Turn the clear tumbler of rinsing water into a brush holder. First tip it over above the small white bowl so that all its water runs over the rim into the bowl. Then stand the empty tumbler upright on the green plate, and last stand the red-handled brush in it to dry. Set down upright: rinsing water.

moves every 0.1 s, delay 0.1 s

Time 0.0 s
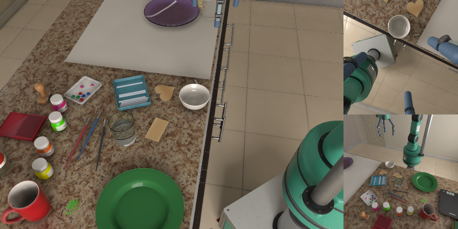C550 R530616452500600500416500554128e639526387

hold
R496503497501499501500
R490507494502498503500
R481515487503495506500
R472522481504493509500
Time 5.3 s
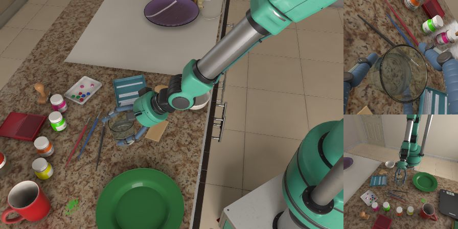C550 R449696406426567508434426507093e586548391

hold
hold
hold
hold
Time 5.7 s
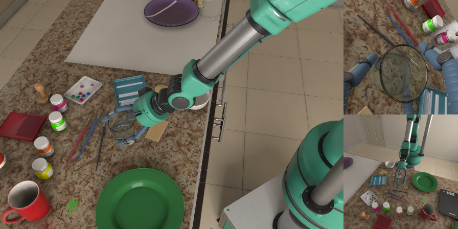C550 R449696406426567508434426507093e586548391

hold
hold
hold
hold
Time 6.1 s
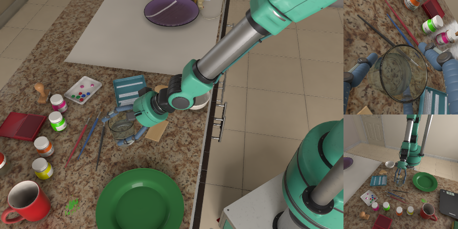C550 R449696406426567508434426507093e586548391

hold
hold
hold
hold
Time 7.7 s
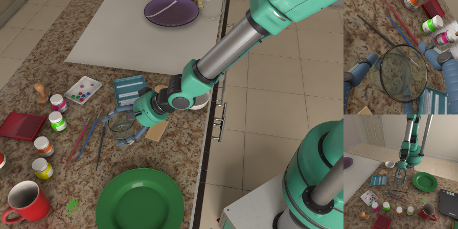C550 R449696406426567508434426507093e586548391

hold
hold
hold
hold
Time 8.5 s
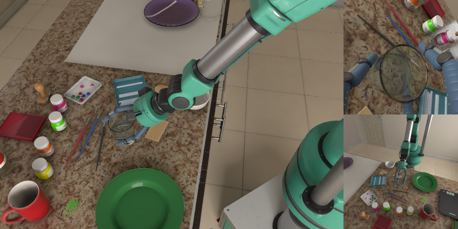C550 R449696406426567508434426507093e586548391

hold
hold
hold
hold
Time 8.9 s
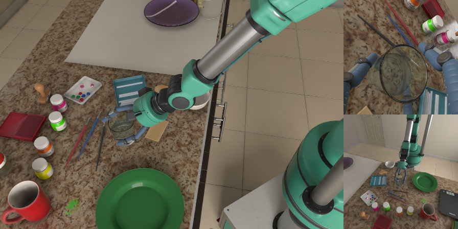C550 R449696406426567508434426507093e586548391

hold
hold
hold
hold
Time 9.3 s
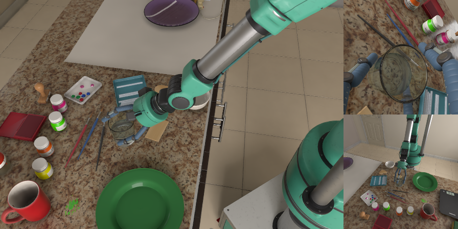C550 R449696406426567508434426507093e586548391

hold
R500494500
R501487501
R505476503500501500500
R510470507
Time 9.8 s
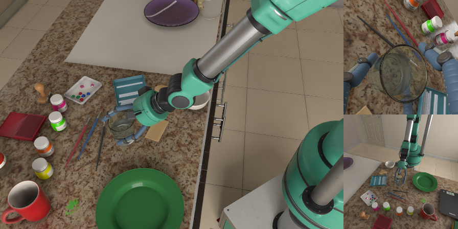C550 R450693406426567508434426507093e589546390

R517467513500502500500
R524468520501503500500
R532474526502503500500
R538484529503503500500
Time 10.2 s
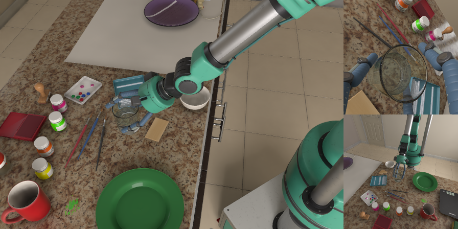C550 R458680412426567511434425509093e604539391

R542493534505503500500
R545496536506503500500
R546498537506503499500
R547499538505504499500
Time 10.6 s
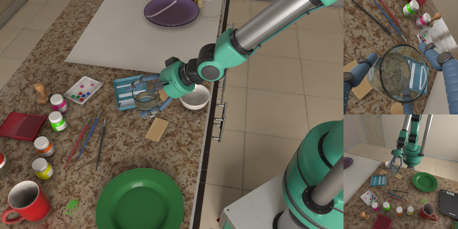C550 R475677426426565518435425506093e618536391

R546500538506504499500
R546500537506504498500
R544500535506504498500
R541500534507503497500
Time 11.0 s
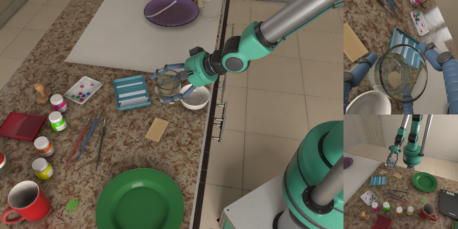C550 R494677441428565526434425503093e629535390

R538502531508502496500
R534503528509501496500
R530504524509500496500
R527504522508499495500
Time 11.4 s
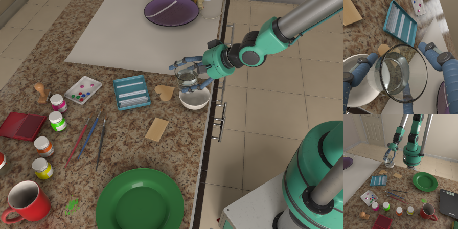C550 R509678453431564535431428495093e635535389

R521503517506499496500
R515501512504500497500
R508501506
R503500502
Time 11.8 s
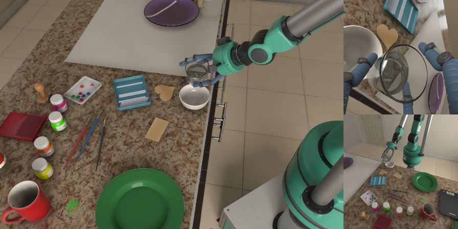C550 R517680459434564539427432489093e637534389

hold
hold
hold
hold
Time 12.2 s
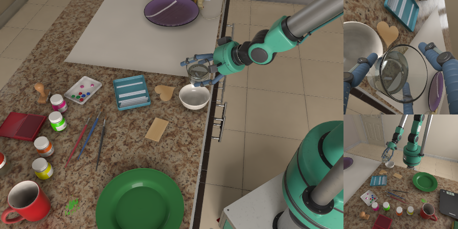C550 R517680460434565539427432489093e637534389

hold
hold
hold
hold
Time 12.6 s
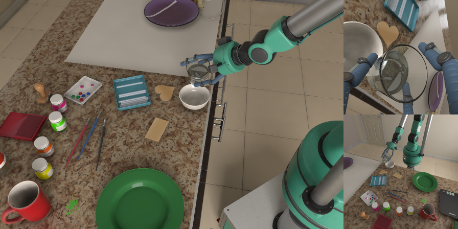C550 R517680460434565539427432489093e637535389

hold
hold
hold
hold
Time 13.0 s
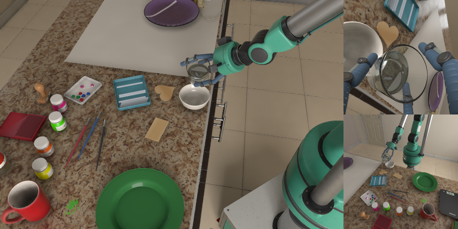C550 R517680460434565539427432489093e637535389

hold
hold
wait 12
R500498499503498499500
R499498498505495498500
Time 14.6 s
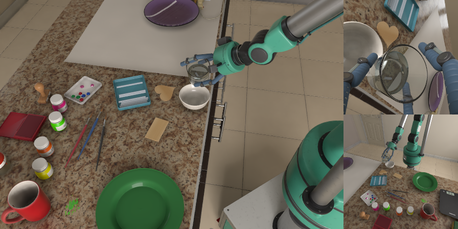C550 R517680460434565539427432489093e637535389

R499498497508492496500e500498500
R499498498510490494500
R499498499512489493500
R498499499513488492500
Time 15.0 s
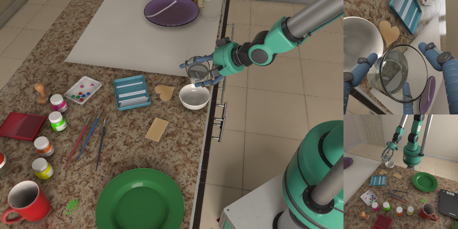C550 R516680459434564539425440471093e636534389

R498500499513487492500
R498501499513487492500
R498502499513487493500
R498502498512488493500
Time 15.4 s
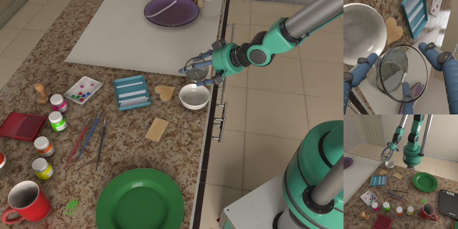C550 R515681458434564539427457447093e635534390

R498503498511489494500
R499504499509491495500
R499503499507494497500
R499501500505496498500
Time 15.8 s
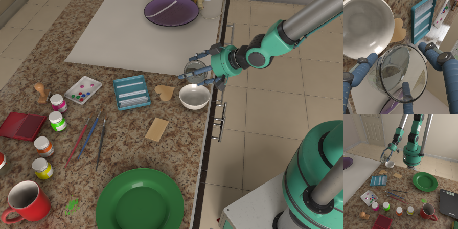C550 R514683458433564538434471431093e632535391

R500500499503497499500
R501500500503498499500
R501500500503498499500
R500500499503498498500
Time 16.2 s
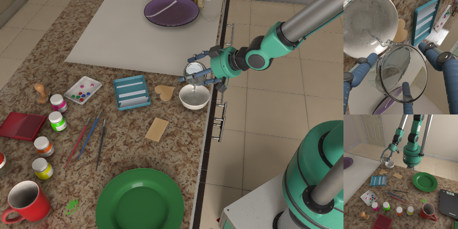C550 R514683458432563538436476427093e632535391

R500500500503498498500
R500499500503498499500
R500499500503497499500
R500499500503497499500
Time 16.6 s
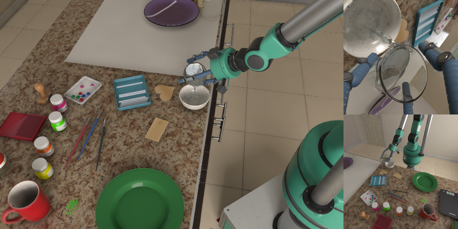C550 R514684458432563538438480424093e631536392

R500498500504497499500
R500498499504497499500
R500499499504497499500
R500499500504497499500
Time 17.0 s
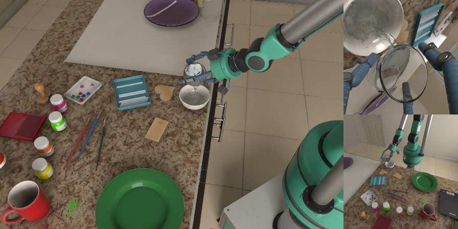C550 R514684457432562538442484420093e631536392

R500499500504497498500
R500498499504497498500
R499499499504497499500
R500499500504497499500
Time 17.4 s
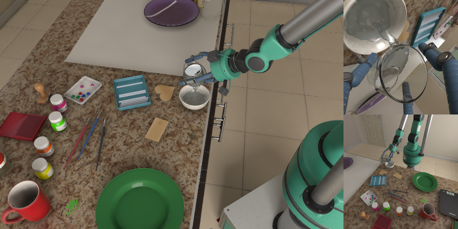C550 R513684457431562538445490417093e630536392

R500499500505497498500
R500499499505496498500
R499499499505496499500
R499500500505496499500
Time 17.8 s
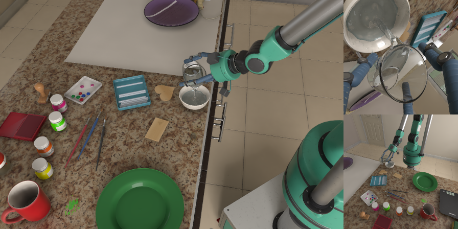C550 R513684457430561538449497414093e630536392

R500500499505497499500
R500499499505497499500
R500499499505496499500
R500500499505496499500
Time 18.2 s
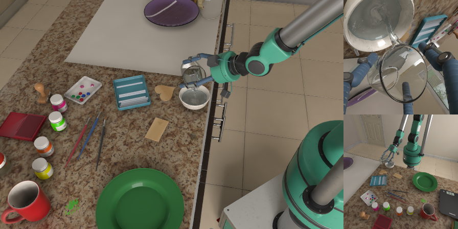C550 R512685457429559539454503411093e629537392

R500500498505497499500
R500499498506497499500
R500499498506496499500
R500500498506496499500
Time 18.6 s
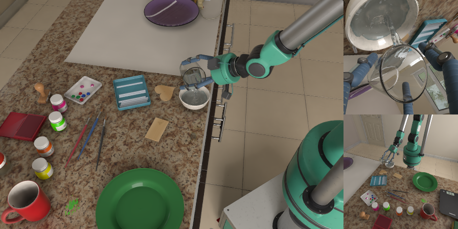C550 R512685456428557540459511410093e628537393

R500500498506496500500
R500500498506496500500
R500500499506496500500
R500500498506497500500
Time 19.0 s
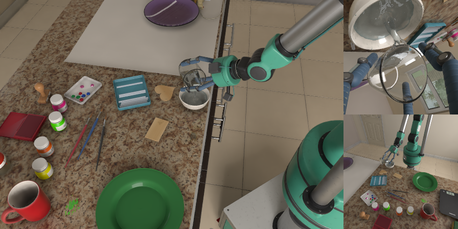C550 R512686455426554540465518408093e627538393

R500500498507497500500
R500501497507496500500
R500501497507496500500
R500501498507496500500
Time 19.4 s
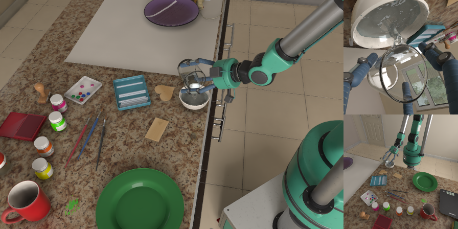C550 R512687454424550540470527409093e626539394

R500501497508496500500e493503504
R500501497509496501500
R500501496511495501500
R501500496512494501500
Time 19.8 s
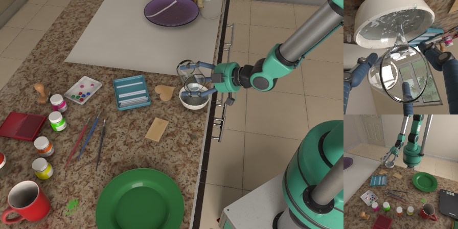C550 R511687453421545542475538411093e622541395

R501499496513494501500
R501497496514495502500
R501496496512496502500
R501497497508497501500
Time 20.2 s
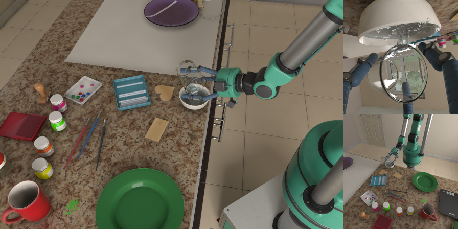C550 R512687451417535543481554418093e619544397

R501498498
R500498500502500500500
R500498500
hold
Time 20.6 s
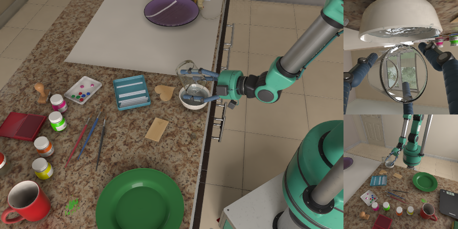C550 R512686451416533543482558421093e619545397

hold
hold
hold
hold
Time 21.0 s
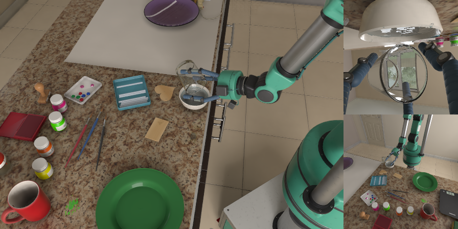C550 R512687451416533543482558421093e619545397

hold
hold
hold
hold
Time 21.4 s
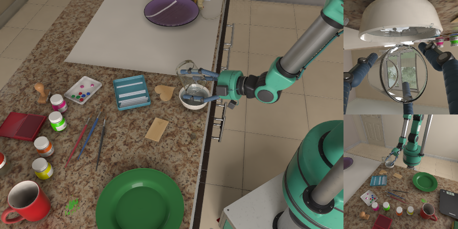C550 R512687451416533543482558421093e619545397

hold
hold
hold
hold
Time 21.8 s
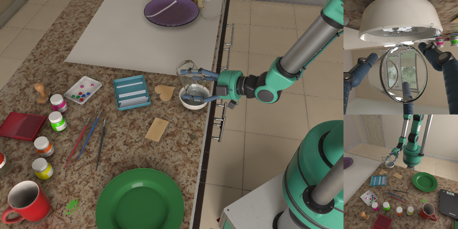C550 R512687451416533543482558421093e619545397

hold
hold
hold
hold
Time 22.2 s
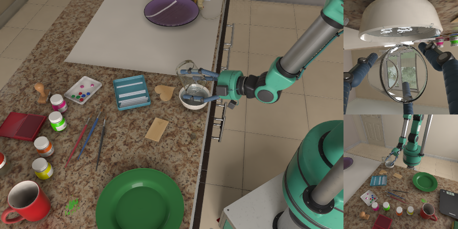C550 R512687451416533543482558421093e619545397

hold
hold
hold
hold
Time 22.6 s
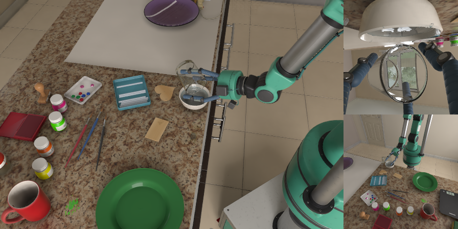C550 R512687451416533543482558421093e619545397

hold
hold
hold
hold
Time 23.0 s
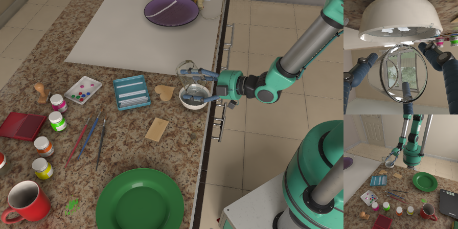C550 R512687451416533543482558421093e619545397

hold
hold
hold
hold
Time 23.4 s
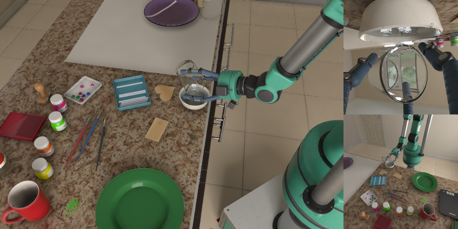C550 R512687451416533543482558421093e619545397

hold
hold
hold
hold
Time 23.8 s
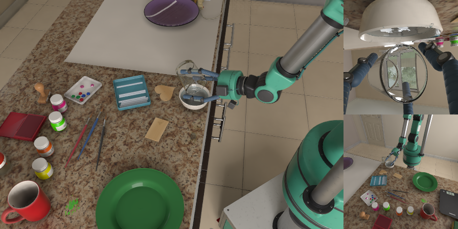C550 R512687451416533543482558421093e619545397

hold
hold
hold
hold
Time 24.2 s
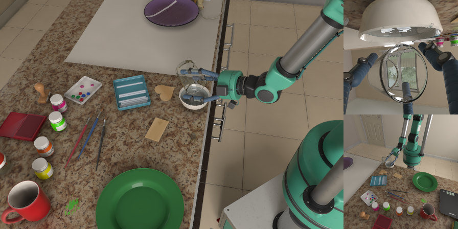C550 R512687451416533543482558421093e619545397

hold
hold
R500498499497500500500
R500496498494501500500
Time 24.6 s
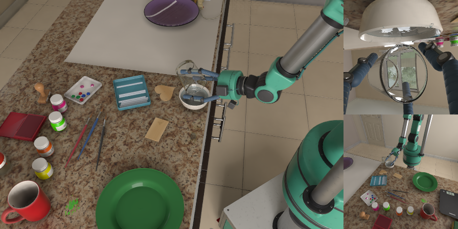C550 R512687451416533543482558420093e619544397

R499493496490503500500
R498492494486504500500
R497491492484505500500
R496490488483505500500
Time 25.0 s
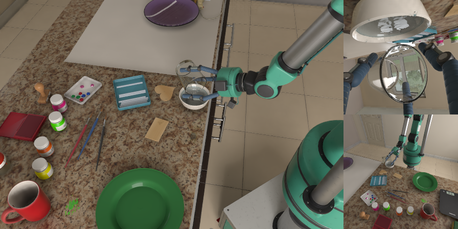C550 R511684449418541540478543412093e626540393

R493490481482504500500
R491490475482503501500
R488490468482503502500
R486490464482503502500
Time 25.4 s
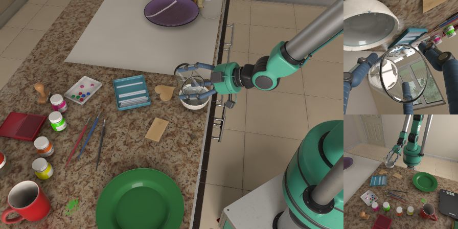C550 R508681440420551533472517406093e633536388

R486491463482503501500
R485490462482503501500
R485491460482503501500
R484493459482503501500
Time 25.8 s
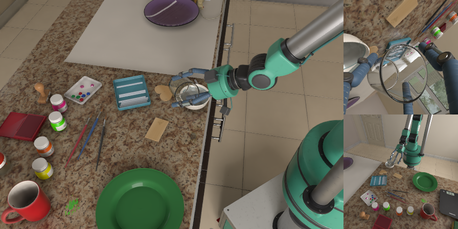C550 R502677424421557523466491406093e637534386

R482496455482503501500
R480497452482502501500
R479500448482502501500
R479502447482503501500
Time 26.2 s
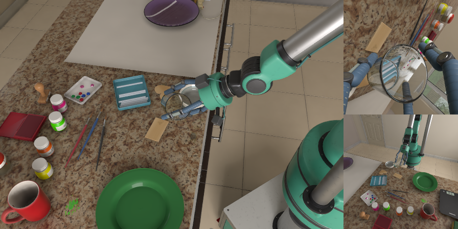C550 R494676405422562511461466414093e634534385

R479502446483503501500
R480502446483503500500
R479502446482503499500
R479503446482504498500
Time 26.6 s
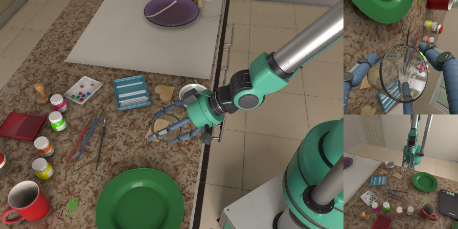C550 R485677382423564500455446429093e626535383

R479502447483505498500
R479502447483505497500
R480503448483505497500
R481505450484506496500
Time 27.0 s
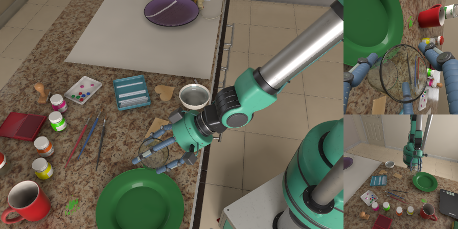C550 R476678360425566490447432449093e617536380

R484511455484507496500
R485516463485508497500
R489521472486508498500
R493524480489507498500
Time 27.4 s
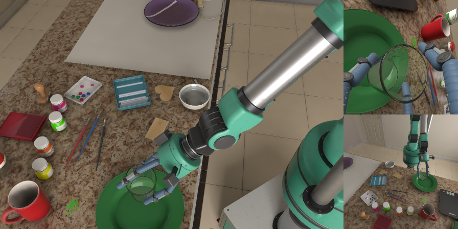C550 R470684342428567483438426472093e605540374

R496523488493504498500
R498518495496502499500
R500511498
R500506500500500500524
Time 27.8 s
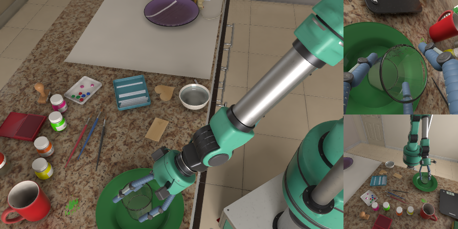C550 R468693338428567481435426483093e598544372

R501502500500500500500
hold
hold
hold
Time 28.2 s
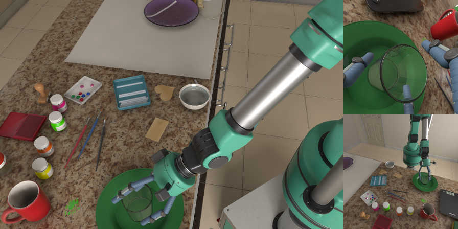C550 R468694338428567481436425483117e598544372

hold
hold
hold
R503494501500500500503
